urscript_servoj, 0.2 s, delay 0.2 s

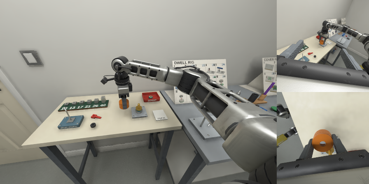R joints 90 31 -81 82 -91 98 -26, 512 -152 95, 0 0 -100, 97 -24 0, 52. L joints 53 50 3 94 -58 91 -31, 431 265 355, 25 -95 -19, -97 -25 -1, 110. Torso joints 355. Base. Head -27 31. Camera 120 -40 402, 77 -39 -51, -45 -89 0
servoj([1.5662, 0.5445, -1.4145, 1.4250, -1.5952, 1.7175, -0.4490]) # right
rq_move(135) # right
servoj([0.9189, 0.8698, 0.0603, 1.6356, -1.0171, 1.5860, -0.5480]) # left
rq_move(0) # left
set_torso([0.355])
set_base([0.000, 0.000, 0.0000])
set_head([-0.4669, 0.5336])

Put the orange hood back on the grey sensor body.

servoj([1.5843, 0.6457, -1.4001, 1.4552, -1.5755, 1.7539, -0.8285]) # right
rq_move(159) # right
set_head([-0.4654, 0.5337])
